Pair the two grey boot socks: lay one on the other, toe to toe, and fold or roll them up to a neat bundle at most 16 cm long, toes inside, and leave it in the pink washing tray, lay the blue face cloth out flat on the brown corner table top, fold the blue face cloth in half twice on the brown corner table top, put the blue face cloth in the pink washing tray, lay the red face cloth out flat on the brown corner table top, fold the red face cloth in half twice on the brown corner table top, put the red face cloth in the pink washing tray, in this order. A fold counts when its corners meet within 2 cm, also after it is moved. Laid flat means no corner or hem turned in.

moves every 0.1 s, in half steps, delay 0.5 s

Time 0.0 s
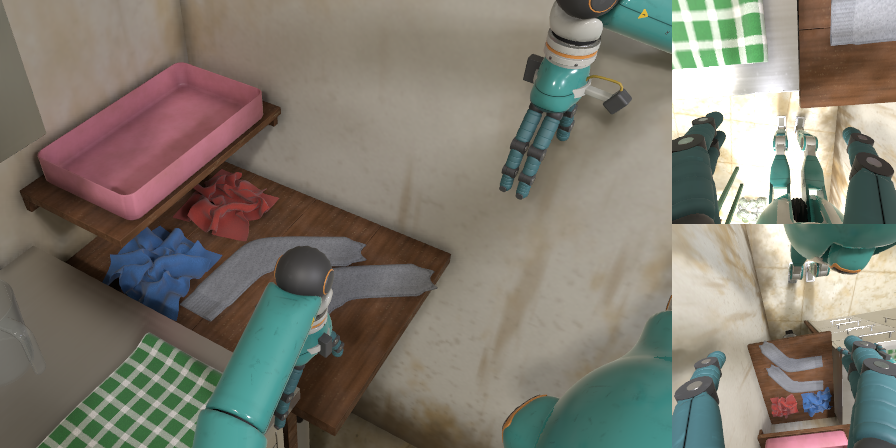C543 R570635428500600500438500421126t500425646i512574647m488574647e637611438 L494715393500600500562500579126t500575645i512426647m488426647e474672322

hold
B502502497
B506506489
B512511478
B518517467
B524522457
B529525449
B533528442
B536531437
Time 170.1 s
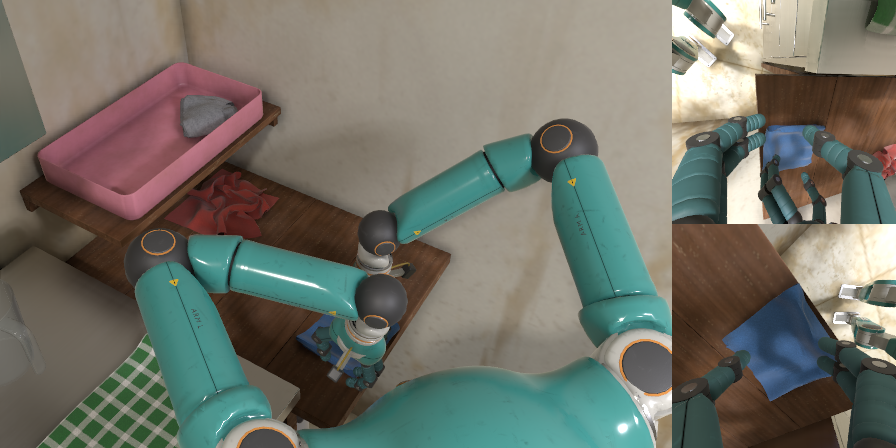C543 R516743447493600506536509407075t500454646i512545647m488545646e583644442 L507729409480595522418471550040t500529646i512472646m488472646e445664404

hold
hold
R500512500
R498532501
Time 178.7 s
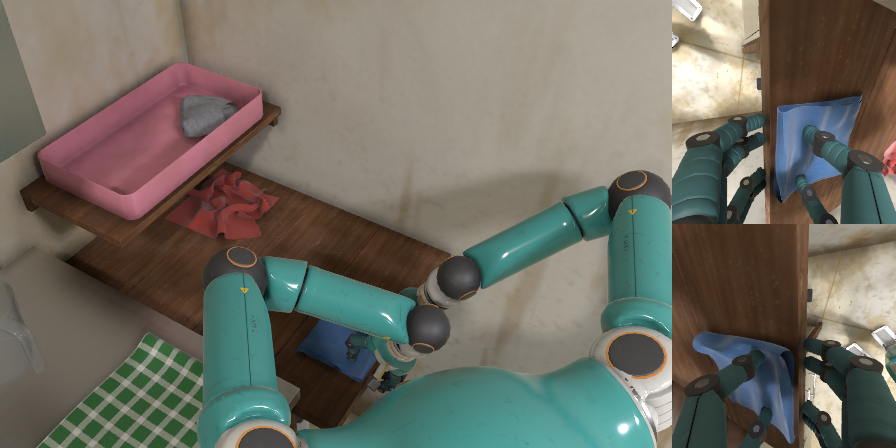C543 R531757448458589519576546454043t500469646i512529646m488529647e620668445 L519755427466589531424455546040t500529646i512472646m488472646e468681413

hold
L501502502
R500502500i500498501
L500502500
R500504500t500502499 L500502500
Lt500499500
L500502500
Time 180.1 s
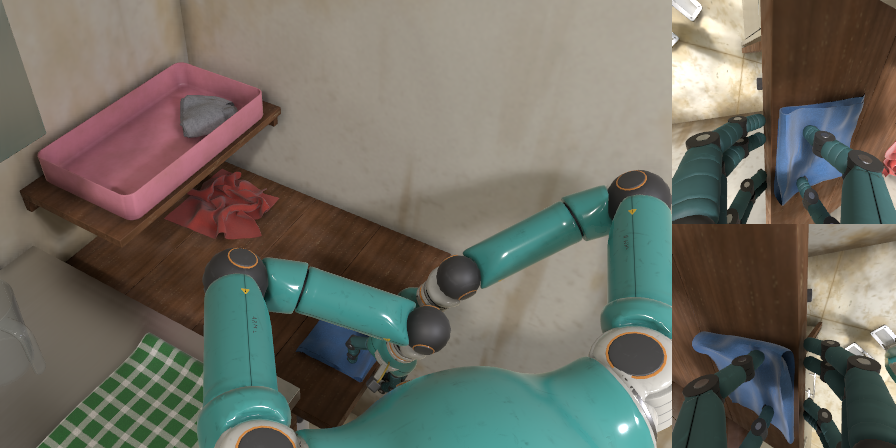C543 R531757448458589519576546454043t500470645i512529647m488529647e620668445 L520756427466589531424455546040t500530646i512472646m488472646e468682413

hold
L500502500t500498499
hold
Lt500498500
hold
hold
hold
L500504500
hold
Rt500503501 L498502501
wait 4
R505506497t500502499i500499500m500495500 L505502497t500494500i500504500m500505500
R514504492 L512502493t500495500
R523504488i500501500m500495500 L521502489t500499499i500504500
R530504484t500501500i500501500m500495500 L529502482t500500499i500504500m500504500
R532504483t500501500m500495500 L529502482i500504500m500504500
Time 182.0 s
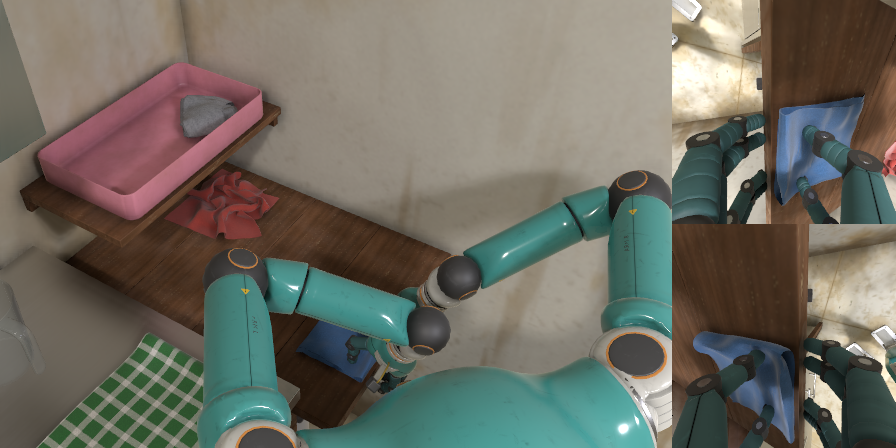C543 R531757448458589519576546454042t500470646i512529647m488529647e620668445 L519756427466589531424454546040t500529646i512472646m488472646e468682413

R526502486m500495500 L523502488i500504500m500504500
R518502491m500495500 L514502492t500500501i500504500m500504500
Rm500495500 Lt500500501i500504500m500504500
Rm500495500 L502502499t500499500i500504500m500504500
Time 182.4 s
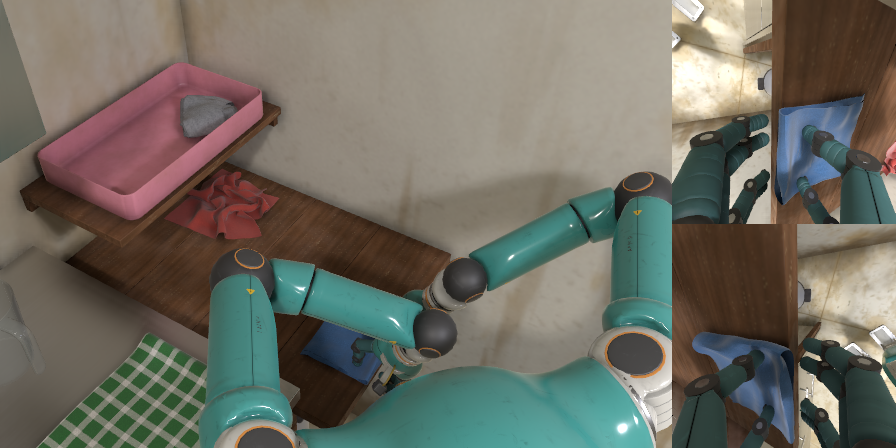C543 R534757447458589519576546454040t500469646i512529647m488525647e622669444 L523756425466589531424454546036t500529646i512476646m488477646e470682413

Rm500495500 Lt500499499i500504500m500504500
Rm500495500 Li500504500m500504500
R502504499m500495500 Li500504500m500504500
Rm500495500 Lt500499500i500504500m500504500
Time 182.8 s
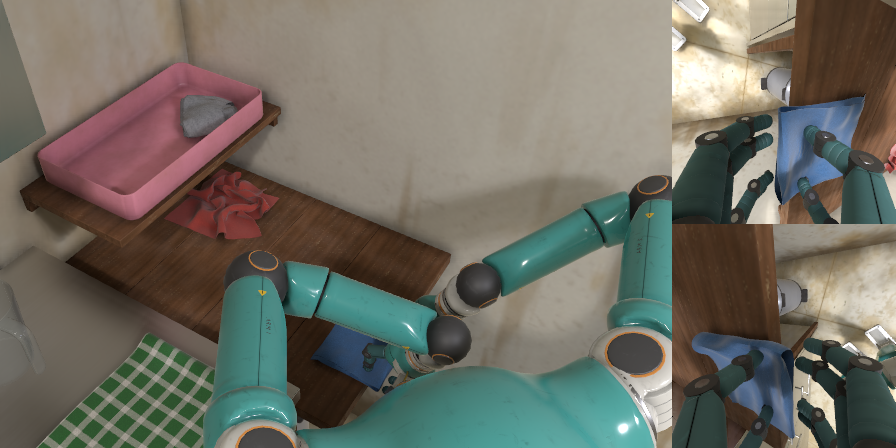C543 R539757444458589519576546454039t500468646i512529647m488519647e627669442 L527756422466589531424454546033t500531646i512480646m488481646e475684414

Rm500495500 Lt500500501i500504500m500505500
Rt500502500m500495500 Li500504500
R500504500m500495500 L500502500i500504500m500505500
Rm500494500 Lt500500499i500504500m500505500
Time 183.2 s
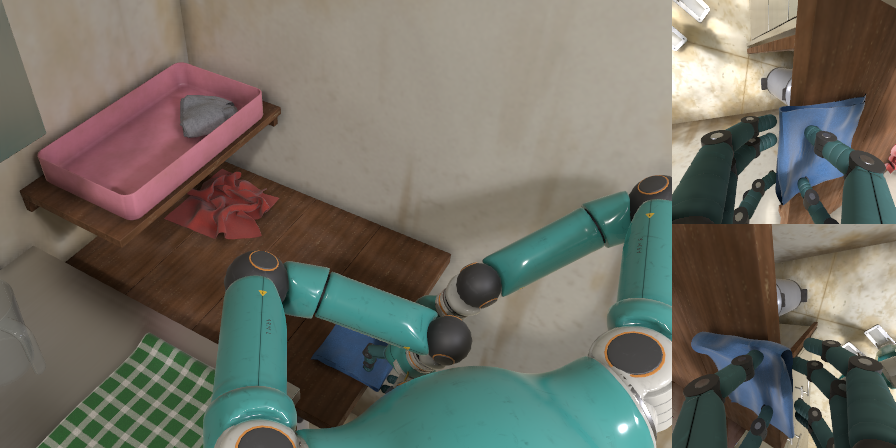C543 R539757444458589519576546454036t500468646i512529647m488514647e627669442 L527756422466589531424455546029t500531645i512485646m488485646e475684414

Rm500494500 Li500504500m500505500
Rm500494499 Li500504500m500505500
Rt500507498i500495499m500496498 Li500504500m500505500
Rt500514496i500491498m500494496 Lt500500501i500504500m500505500
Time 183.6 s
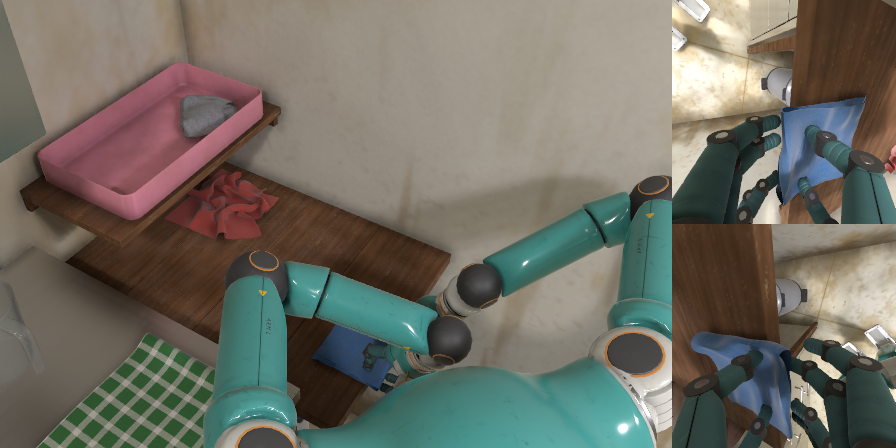C543 R539757444458589519576546454034t500468646i512529647m488507647e627669442 L527756422466589531424455546025t500532646i512489646m488491647e475684414

Rt500519495i500487497m500491495 Li500505500
L500502500i500505500
Ri500493499m500493497 Lt500497499i500501499m500502499
Rt500512496i500495499m500493497 Lt500490498i500505497m500507497
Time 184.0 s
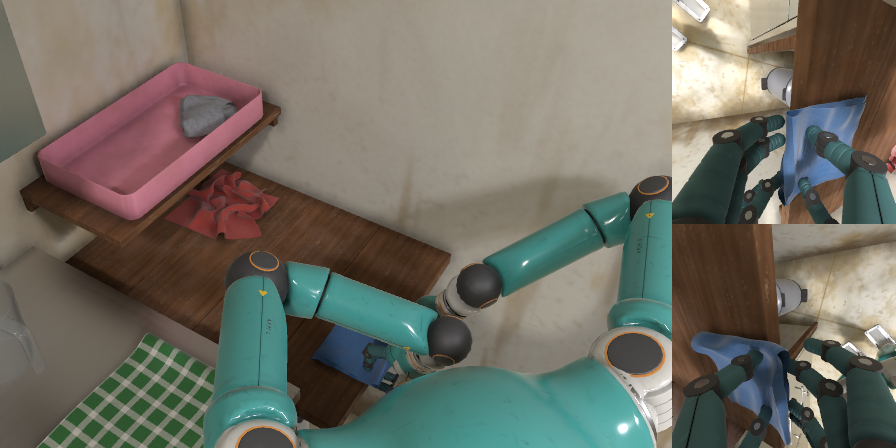C543 R539757444458589519576546454031t500468646i512529647m488502647e627669442 L527757422466589531424455546021t500533645i512493646m488495647e475684414

Rt500512497m500492497 L498500501t500484496i500508495m500511495
R502502499 L496496502t500483496i500509496m500511495
R500498500t500512497i500498500m500492497 L496494502t500486496i500508496
R497496504t500512497i500498500 L496492502t500488497
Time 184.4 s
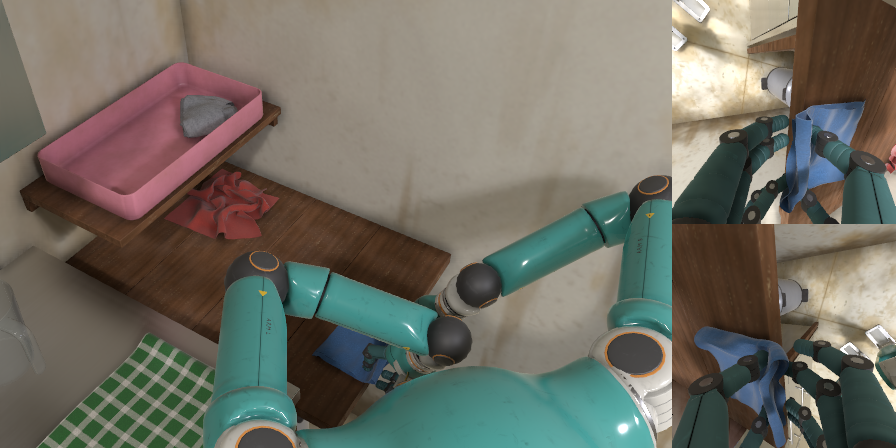C543 R538756444458589519576546454013t500478644i512517644m488497644e627669442 L527757422466589531424455546017t500533646i512498646m488499647e475684414

R496494505i500497500 L496492502i500507497
R496492505t500511497 L495492503t500489497
R497494504i500497500 L496492502t500489497
Rt500511496 Li500508497
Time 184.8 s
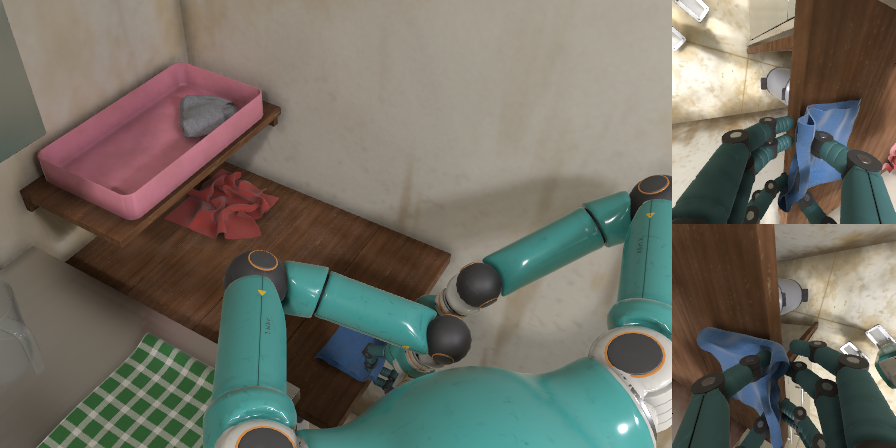C543 R538756444458589519576546454009t500480644i512514643m488497645e627668442 L527756423466589531424454546005t500526644i512502644m488503645e475683414

hold
Rt500511496i500498499 Lt500488496
hold
Li500508496
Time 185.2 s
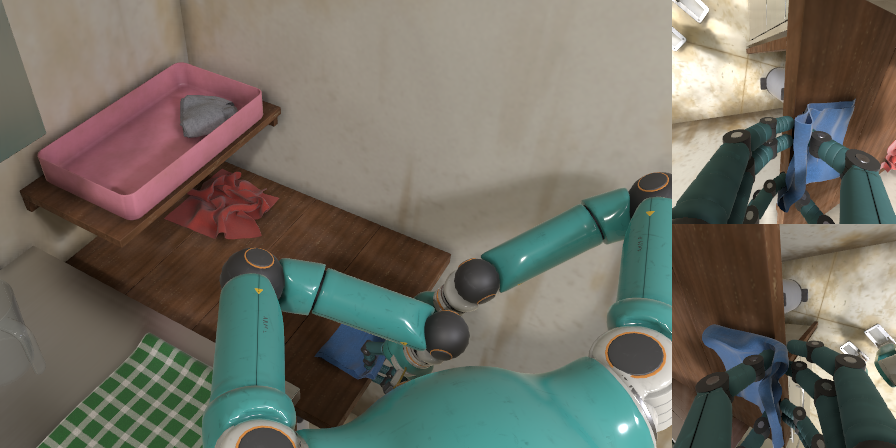C543 R537754444458589519576545454004t500483644i512511643m488498645e627667442 L526754423466589531424455546004t500524644i512502644m488503645e474682414

hold
R495492503 L495492503
R484476509501502497500 L483476507501500497500
R469456514502502495500 L470456512500500496500
R459440520501502493500e455452508 L461442516499502494500
R455432522501502493500e451446506 L456432519501502493500
R451430524501502493500e452450503 L452430521502502495500
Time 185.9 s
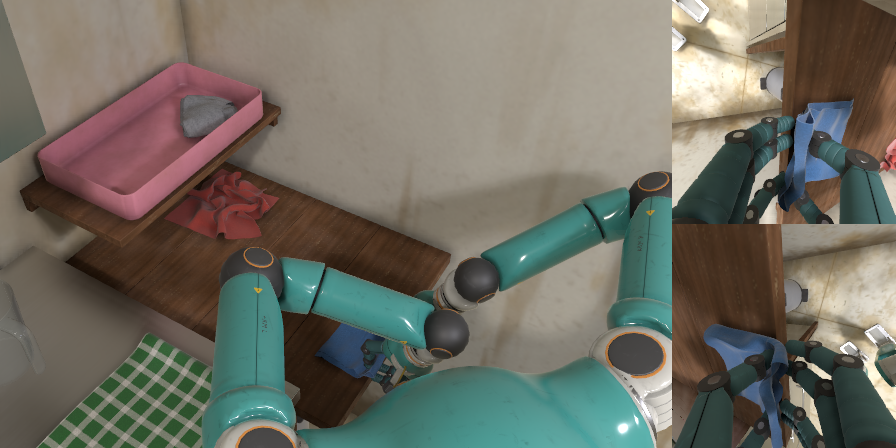C543 R537754444458589519576545454003t500484644i512510643m488498646e627667442 L526754423466589531424455546004t500524644i512503645m488503646e474682414

R448432526501502493500 L450434525500502496500
R445434529 L445436529500500496500
R445440532498500496500 L442440531
R442440536498500496500 L443438533499500498500
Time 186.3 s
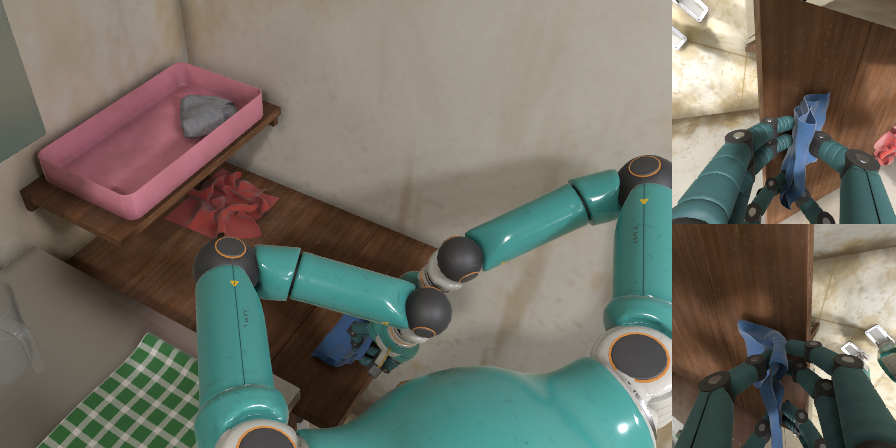C543 R530743448462590520577543453002t500485644i512509643m488498646e620660444 L519743427470590532422458547004t500524644i512503645m488503646e465676413

R440446537498500496500 L442444536498500496500
R438454538 L438454536
R438468536 L438468536
R441480534 L442480536
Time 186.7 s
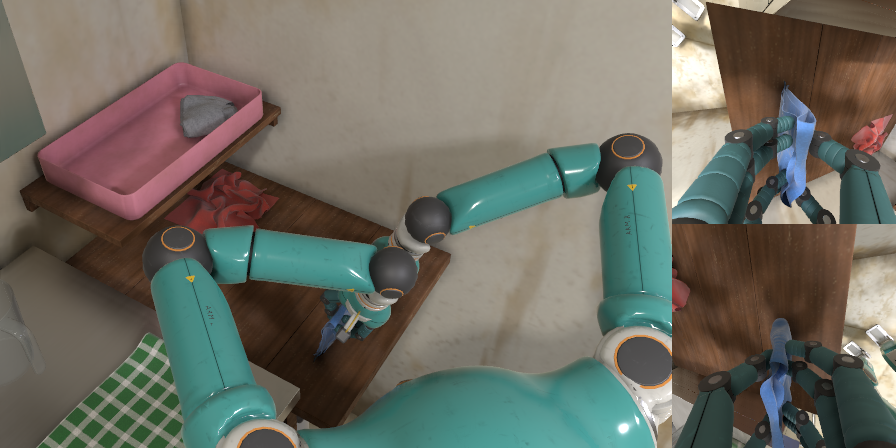C543 R518728454466592520578540452002t500485644i512509643m488498646e610651444 L507728433474591532421461547004t500524644i512503645m488503646e450666407

R451490531 L450490529
R463494524 L460494524
R475498516 L475496516500500500500
hold
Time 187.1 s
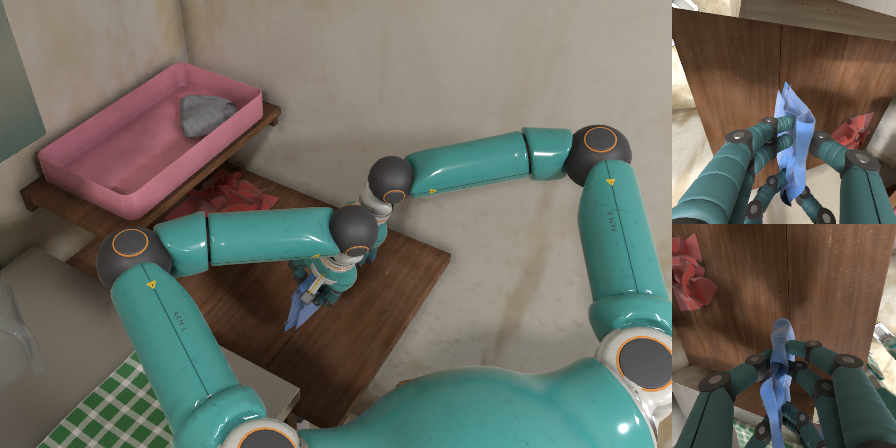C543 R503716463468593519579537452002t500485644i512509643m488498646e595648444 L493716441475592531421463548004t500524644i512503645m488503646e436658398

R498500501500500500500 L498500501
hold
hold
hold
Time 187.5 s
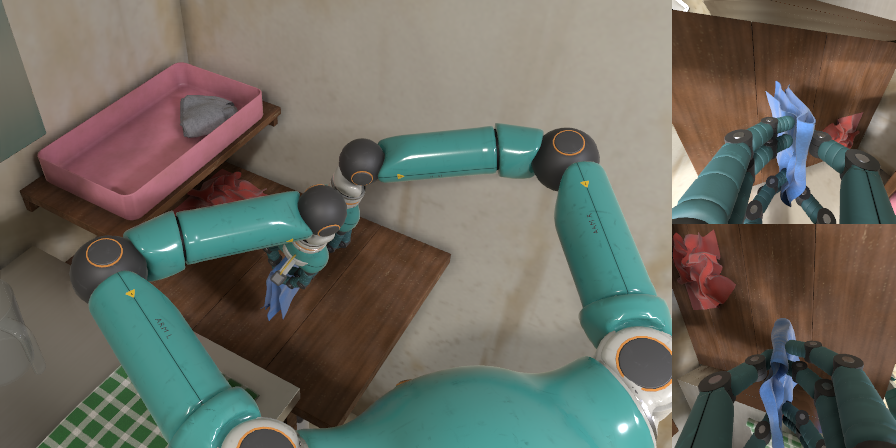C543 R494715469468593519579538452002t500485644i512509643m488498646e586650444 L484715447476592531421463548004t500524644i512503645m488503646e431658394

hold
hold
hold
hold
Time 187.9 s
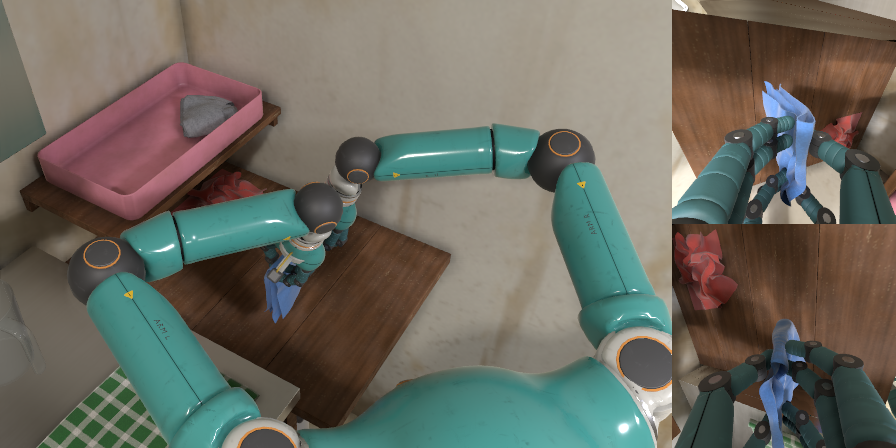C543 R494715469468593519579537452002t500485644i512509643m488498646e585650444 L483715447475592531421463548004t500524644i512503645m488503646e431658394

hold
hold
hold
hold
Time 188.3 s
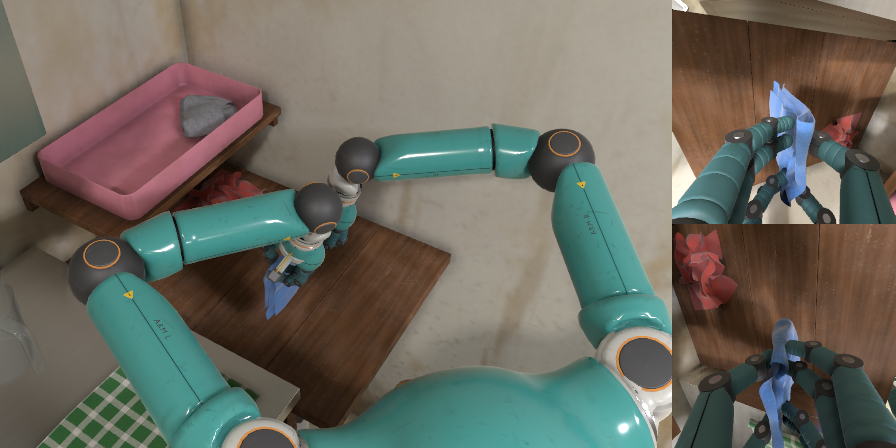C543 R494715469468593519579538452002t500485644i512509643m488498646e585650444 L483715447475592531421463548004t500524644i512503645m488503646e431658394

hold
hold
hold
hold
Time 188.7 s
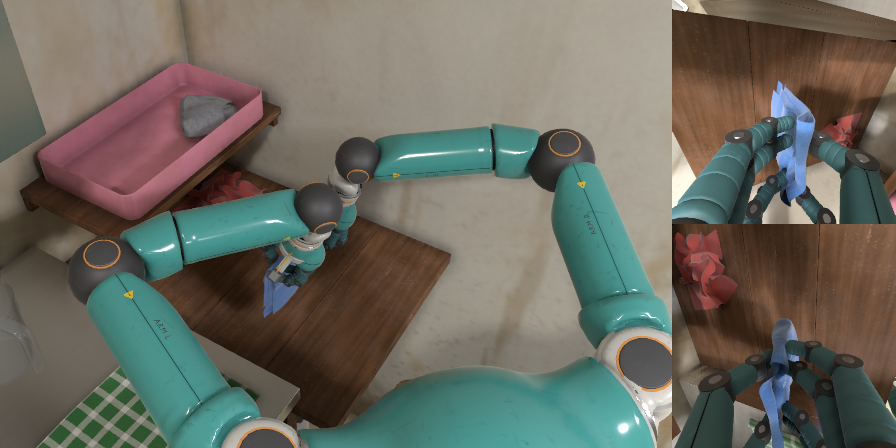C543 R494715469468593519579538452002t500485644i512509643m488498646e585650444 L483715447475592531421463548004t500524644i512503645m488503646e431658394

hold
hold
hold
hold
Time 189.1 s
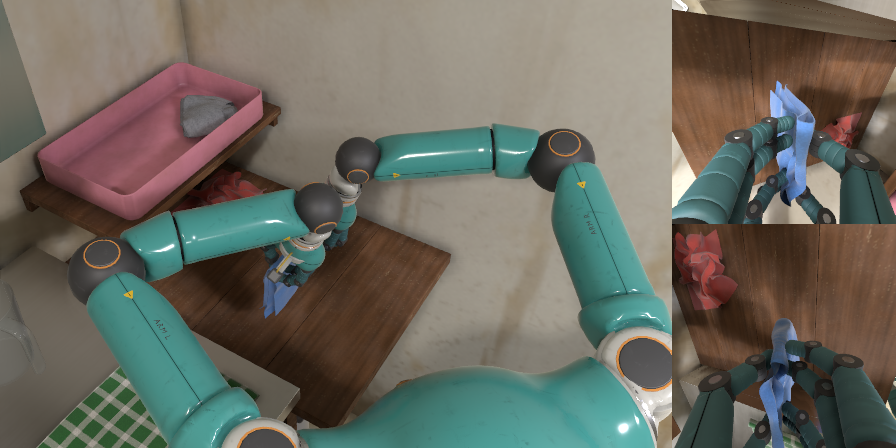C543 R494715469468593519579538452002t500485644i512509643m488498646e585650444 L483715447475592531421463548004t500524644i512503645m488503646e431658394

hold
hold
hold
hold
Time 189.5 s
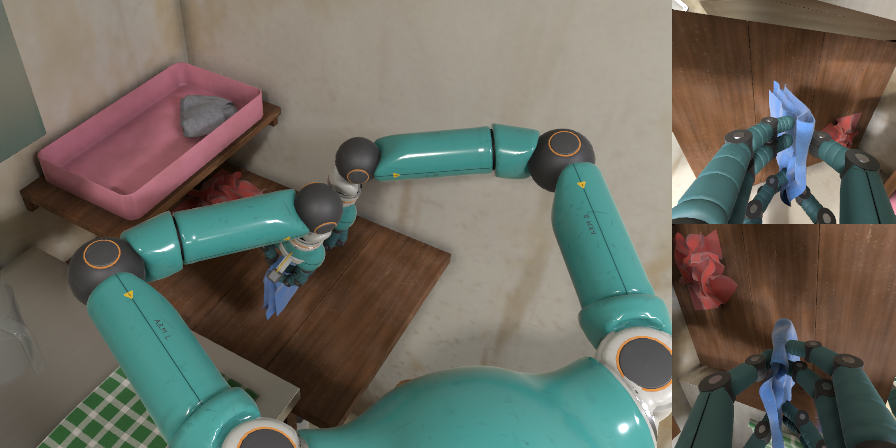C543 R494715469468593519579538452002t500485644i512509643m488498646e585650444 L483715447475592531421463548004t500524644i512503645m488503646e431658394

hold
R507518496502500504500e510498501 L508518494502500504500
R518540491504500507500 L517538489504500507500e515510515
R528554485505502509500 L526554486505500509500e524520523
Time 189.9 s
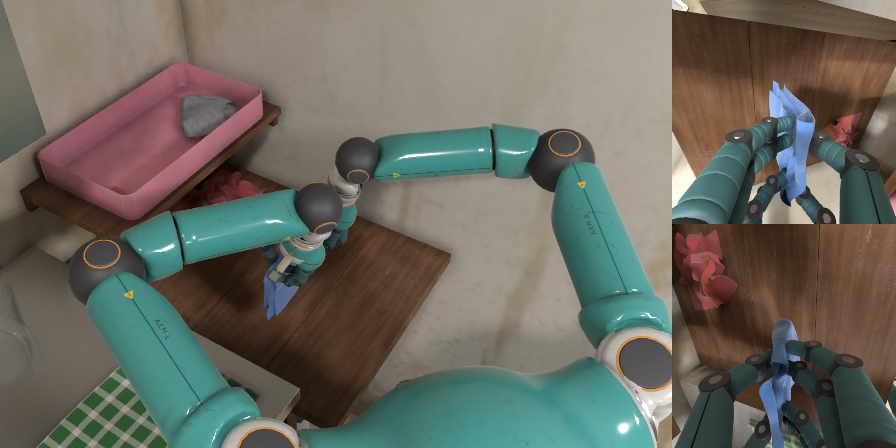C543 R494715469468593519579538452002t500485644i512509643m488498646e585650444 L483715447475592531421463548004t500524644i512503645m488503646e431658394

R536558483505502509500 L535558481506500508500e530526527
R543562475503500505500 L542564473504500507500e535534531
R548554472503500505500 L547554470e541532530
R552552470 L551552468502500504500e544534531
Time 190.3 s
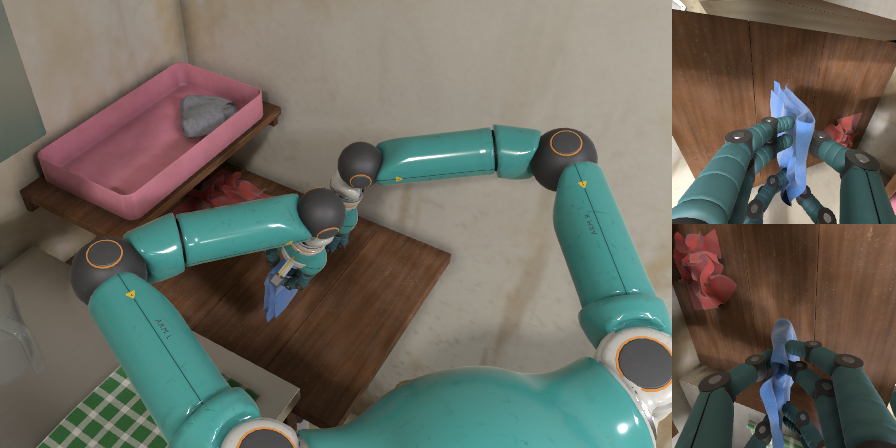C543 R496719468466592521578540453002t500485644i512509643m488498646e588650445 L485719446473591532422460548004t500524644i512503645m488503646e433660396

R552550470501500502500 L551550468e547534529
R552548470501500502500 L553548467501500502500
R553542472 L552542470
R550536471 L550536471
